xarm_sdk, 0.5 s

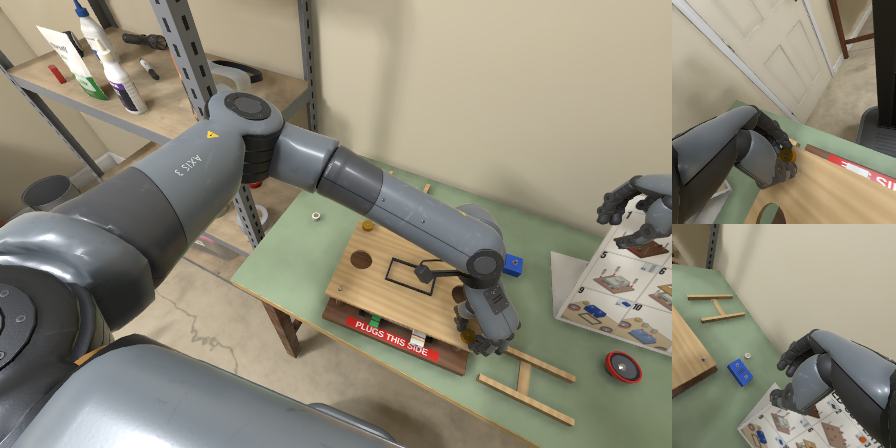R 536 -304 1106, -1 -1 -100, 97 26 -1, 30, tips 17 24 123, 26 70 124, 6 70 125, -13 40 67. L 361 -152 928, 0 0 -100, 61 79 0, 16, tips 17 -29 123, 25 -62 125, 6 -60 123, -13 -40 64. Base. Camera 120 25 1493, 57 20 -80, 34 -94 0
right.set_servo_cartesian([535.8, -304.5, 1106.5, -179.3, 0.4, 105.0])
right.set_gripper_position(263)
right.move_thumb(16.6, 23.5, 123.4)
right.move_index(25.6, 69.7, 124.4)
right.move_middle(5.6, 69.9, 124.8)
right.move_ring(-13.1, 39.9, 66.5)
left.set_servo_cartesian([361.2, -151.8, 927.9, -179.9, -0.1, 142.3])
left.set_gripper_position(142)
left.move_thumb(17.2, -28.6, 123.0)
left.move_index(24.9, -62.4, 124.5)
left.move_middle(5.6, -60.0, 123.2)
left.move_ring(-13.2, -40.4, 64.0)
base.move(0.0, 0.0, 0.0)

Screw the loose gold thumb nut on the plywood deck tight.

right.set_servo_cartesian([536.0, -304.7, 1106.4, -179.3, 0.4, 105.0])
right.set_gripper_position(266)
right.move_thumb(17.0, 23.6, 123.5)
right.move_index(25.9, 68.9, 124.4)
right.move_middle(5.6, 69.8, 124.8)
right.move_ring(-13.2, 40.0, 66.4)
left.set_servo_cartesian([361.1, -153.7, 926.9, -179.6, 0.1, 108.1])
left.set_gripper_position(0)
left.move_thumb(20.1, -59.6, 110.5)
left.move_index(22.9, -43.8, 117.7)
left.move_middle(5.6, -49.4, 118.3)
left.move_ring(-13.2, -40.4, 58.9)
